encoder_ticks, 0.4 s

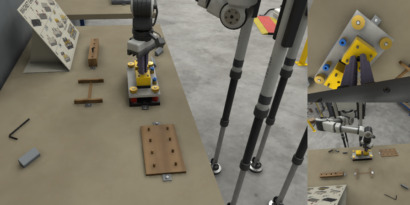R joints 38 108 -87 120 -72 83 122, 617 169 110, 0 0 -100, 66 75 0, 8. Torso joints 620. Base. Camera 689 1062 608, -10 -81 -58, -99 11 2
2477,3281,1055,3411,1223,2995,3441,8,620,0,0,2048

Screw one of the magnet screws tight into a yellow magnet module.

2479,3321,1031,3413,1246,2954,3833,23,620,0,0,2048
